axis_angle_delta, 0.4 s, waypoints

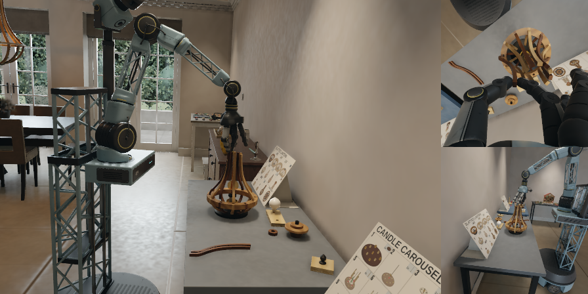R 561 154 350, 2 -2 -100, 41 91 0, 6, tips 0 -15 176, 30 113 166, 0 14 178, -30 114 166. Base. Camera 655 -1475 674, -8 98 -20, 99 10 5

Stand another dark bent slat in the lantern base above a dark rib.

position: 0.8 1.3 -1.0; rotation: 0.84 0.53 -0.02 2.1; gripper: 0.0; thumb: 0.0 1.2 -0.5; index: 0.0 -0.9 0.5; middle: 0.0 -1.9 -0.9; ring: 0.0 -0.8 0.5
base: 0.0 0.0 0.0
